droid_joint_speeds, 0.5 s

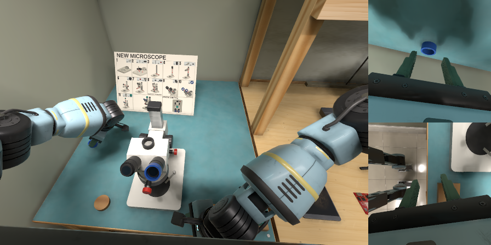R joints 103 15 -131 131 -146 47 -143, 242 0 87, 8 41 -91, 97 19 17, 46. L joints 90 28 -113 54 63 -79 -50, 573 419 52, 1 61 -79, -100 0 -1, 54. Torso joints 486. Base. Head 3 47. Camera 134 4 649, 68 3 -73, 5 -100 0

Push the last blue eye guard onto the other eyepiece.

[0.00, 0.00, 0.00, 0.00, 0.00, 0.00, 0.00, 0.58, -0.11, -0.06, 0.02, -0.26, -0.01, 0.15, -0.13, 0.51, 0.000, 0.000, 0.000, 0.000, 0.00, 0.00]
